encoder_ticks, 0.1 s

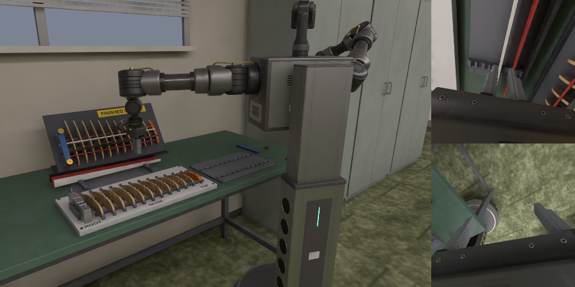R joints -49 140 30 110 -52 19 142, 493 -386 1029, 0 0 -100, 13 -99 0, 110. L joints 83 86 -95 94 -79 -1 32, 351 633 914, -1 0 -100, 91 41 -1, 19. Torso joints 772. Base. Camera -1100 656 1383, 92 -25 -29, -26 -96 0
1494,3638,2393,3296,1452,2265,3665,110,2992,3029,970,3117,1151,2036,2411,19,772,0,0,2048

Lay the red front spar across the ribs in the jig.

1494,3639,2393,3297,1452,2265,3665,110,2972,3066,970,3038,1173,2053,2296,19,772,0,0,2048
